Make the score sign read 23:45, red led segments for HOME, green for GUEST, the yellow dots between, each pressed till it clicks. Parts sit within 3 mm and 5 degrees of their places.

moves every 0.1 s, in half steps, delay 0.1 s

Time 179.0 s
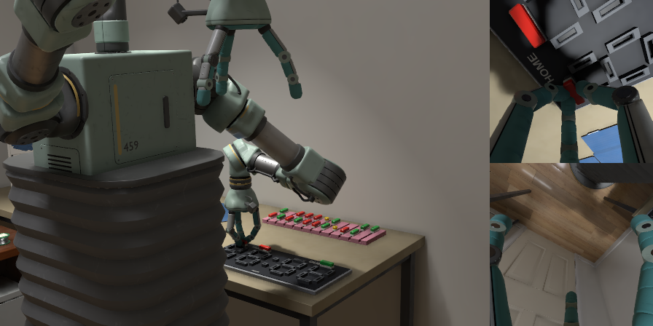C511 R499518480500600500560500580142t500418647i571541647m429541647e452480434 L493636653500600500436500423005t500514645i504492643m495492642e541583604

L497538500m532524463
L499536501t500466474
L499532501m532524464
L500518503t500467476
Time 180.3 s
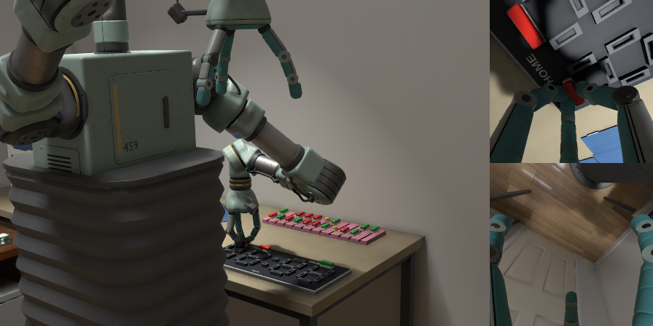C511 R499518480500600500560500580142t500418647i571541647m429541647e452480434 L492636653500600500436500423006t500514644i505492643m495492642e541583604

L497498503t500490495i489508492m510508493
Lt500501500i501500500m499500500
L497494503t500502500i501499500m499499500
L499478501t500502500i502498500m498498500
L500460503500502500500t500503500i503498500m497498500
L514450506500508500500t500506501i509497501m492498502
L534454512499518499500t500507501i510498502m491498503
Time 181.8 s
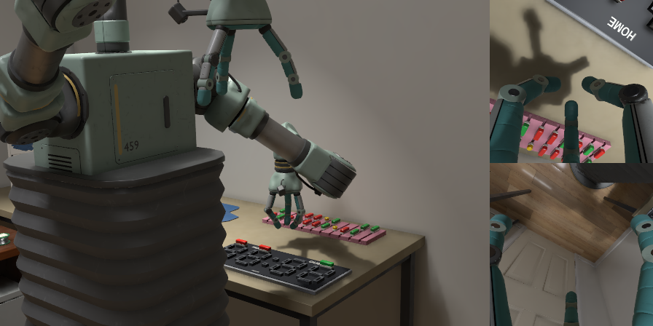C511 R500518481500600500560500580142t500418647i571541647m429541647e452480434 L526628665499600500404499471030t500523647i520488646m481489646e546579600

L648496553501576499500
L650496555501576499500
L650498555501576499500
L648498556500576497500
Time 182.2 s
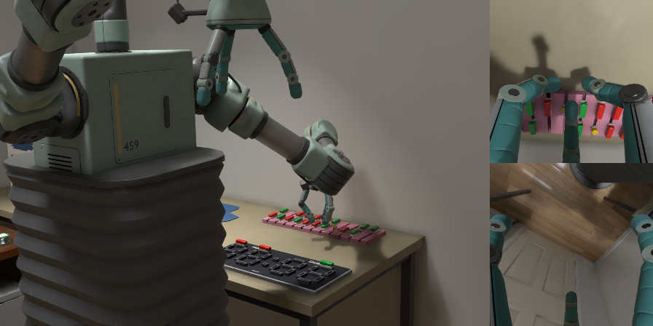C511 R499518481500600500560500580142t500418647i571541647m429541647e452480433 L551628674499600499401499514030t500523647i520488646m480489646e546577605

L638504552500570497500
L624510546500564497500
L589514533500546497500
L555514522501530496500
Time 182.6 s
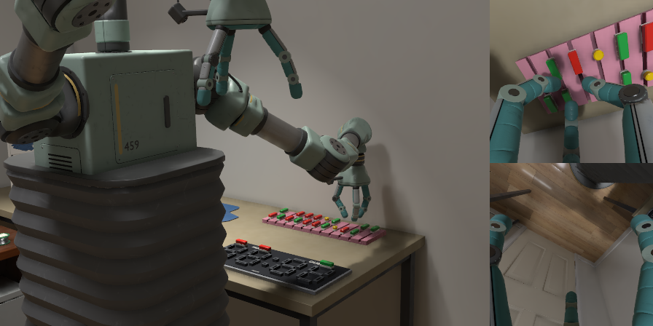C511 R500518481500600500560500580142t500418647i571541647m429541647e452480433 L575629682498600499415499552030t500523647i520488646m480489646e544572620

L524508510
hold
hold
hold
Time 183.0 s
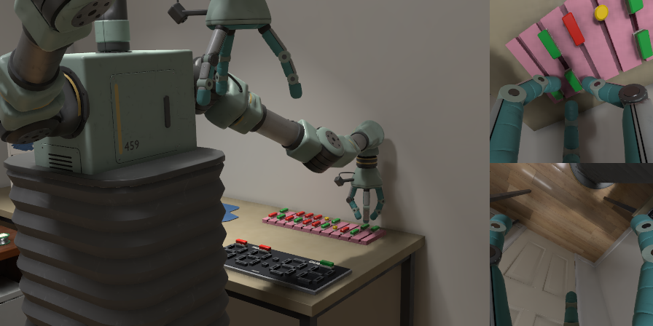C511 R499518481500600500560500580142t500418647i571541647m429541647e451480433 L582631685499600500423500563030t500523647i520488646m480489646e543569627

hold
hold
L497514500
L497530497
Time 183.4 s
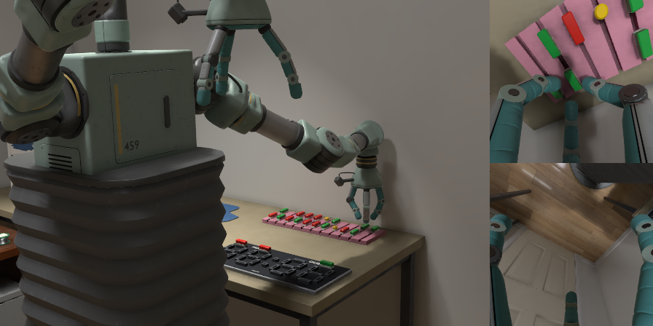C511 R499518481500600500560500580142t500418647i571541647m429541647e452480433 L582631685500600500422500563030t500523647i520488646m480489646e543569627

L497536497
L497530497
hold
L499506499
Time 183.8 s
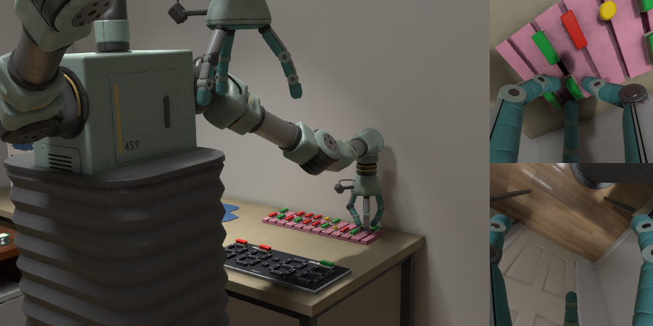C511 R499518481500600500560500580142t500418647i571541647m429541647e452480433 L582637685500600500422500563030t500523647i520488646m480489646e541571629

hold
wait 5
L496494499
hold
hold
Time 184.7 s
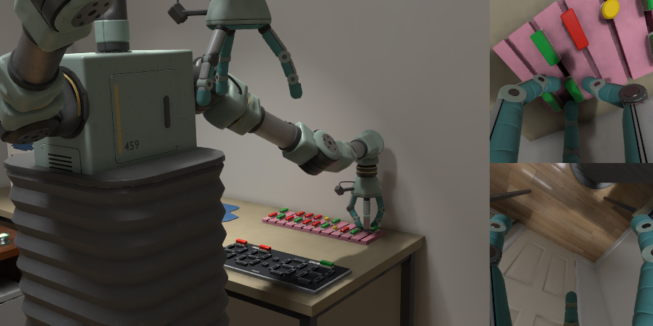C511 R499518481500600500560500580142t500418647i571541647m429541647e452480433 L583638685500600500422500563030t500523647i520488646m480489646e540571629

hold
Lt500496500i497502500m503502500
Lt500495500i496502500m504502500
Lt500495500i496502500m504502500
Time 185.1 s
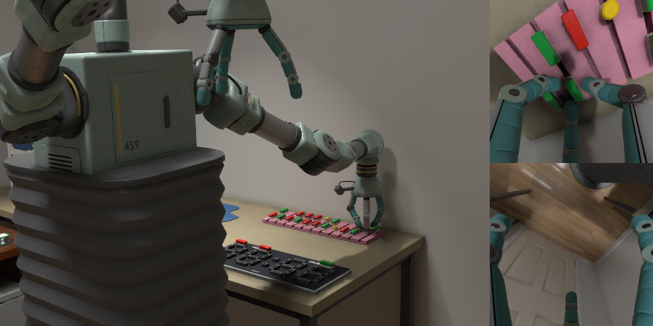C511 R499518481500600500560500580142t500418647i571541647m429541647e452480433 L583637685500600500422500563027t500521647i519489647m481489646e540571629

Lt500495500i496502500m504502500
Lt500495500i496503500m504502500
Lt500497500i496503500m504503500
Lt500501500i495503500m500501500
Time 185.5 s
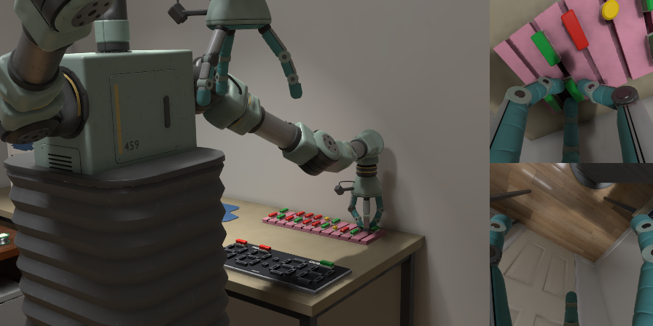C511 R499518481500600500560500580142t500418647i571541647m429541647e452480433 L582637685500600500422500563018t500516647i515491647m485491647e540571629

Li495504499
Lt500500499i494504499m499500499
L497496500t500490496i491506495m510506495
Lt500475486i474516480m528516480
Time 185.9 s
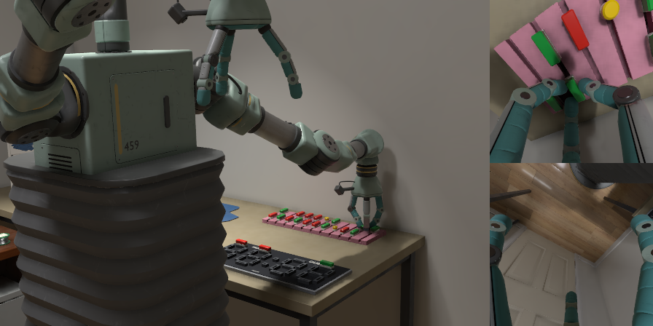C511 R499518481500600500560500580142t500418647i571541647m429541647e452480433 L583637685500600500422500563016t500518647i511493647m485492646e540571629

Lt500464475i463523461m539523463
Lt500461469i465525458m534523462
L497502500t500462471i465524457m534523461
L497508500t500463472
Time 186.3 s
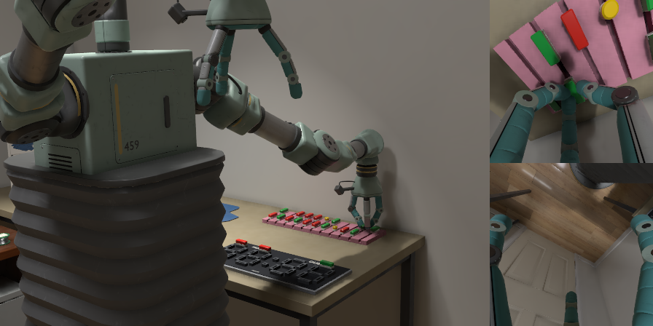C511 R499518481500600500560500580142t500418647i571541647m429541647e452480433 L583637685500600500422500563005t500514645i505493644m495493643e540571629

hold
L497498497
L499488496
L499474496
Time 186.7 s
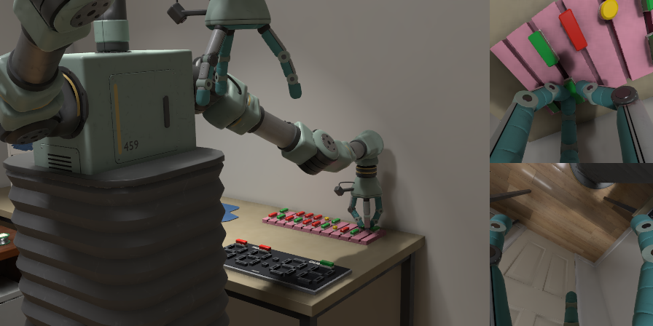C511 R499518480500600500560500580142t500418647i571541647m429541647e452480433 L582638685500600500422500563005t500514645i504493644m495493643e540571630

L499458499
L496450499
L496460499
hold
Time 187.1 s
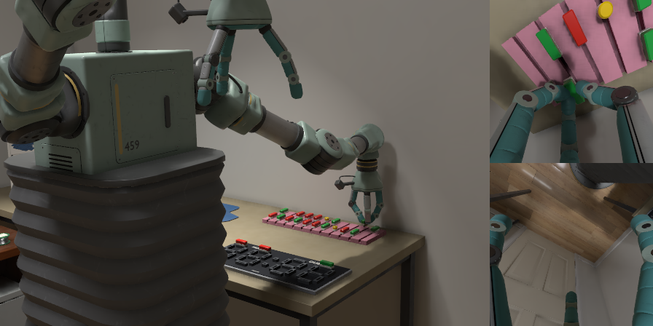C511 R500518481500600500560500580142t500418647i571541647m429541647e452480433 L583632685500600500422500563005t500514645i504493644m495493643e542570627

hold
hold
L497496500
hold
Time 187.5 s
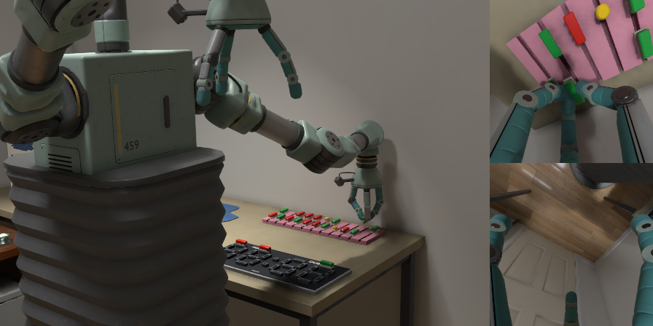C511 R499518481500600500560500580142t500418647i571541647m429541647e452480433 L583631685500600500422500563005t500514645i504493644m495493643e543569627

L493488490500496500500
L485478476500488500500
L471472447500474500500
L452472415500456500500
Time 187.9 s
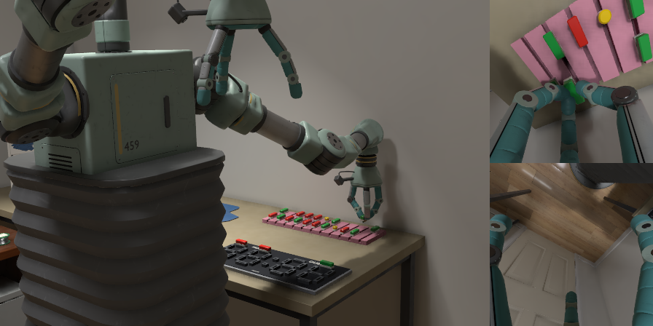C511 R499518481500600500560500580142t500418647i571541647m429541647e452480433 L582629683500600500420500560005t500514645i504493644m495493643e544570625

L439478386500440500500
L427486364499428501500
L422492352499422501500
L418496348499420501500
